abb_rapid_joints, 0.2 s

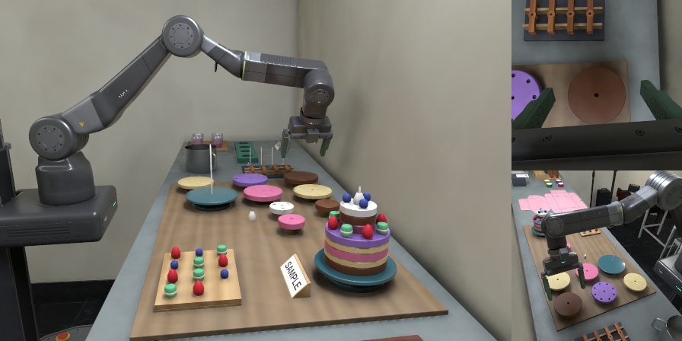R joints 8 61 37 31 88 79, 742 -30 113, -1 53 -85, 100 2 0, 110. Torso joints 449. Base. Camera 423 -1140 357, 15 96 -25, 99 -16 0
MoveAbsJ [7.6,60.5,36.9,31.5,88.2,78.8], vmax, fine, tool0;
g_MoveTo 110.0;
Set_torso [449.1];
Set_base [0.0,0.0,0.0];

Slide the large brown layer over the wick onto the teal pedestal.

MoveAbsJ [7.4,61.3,39.5,31.6,85.2,77.2], vmax, fine, tool0;
Set_base [0.1,0.2,0.0];
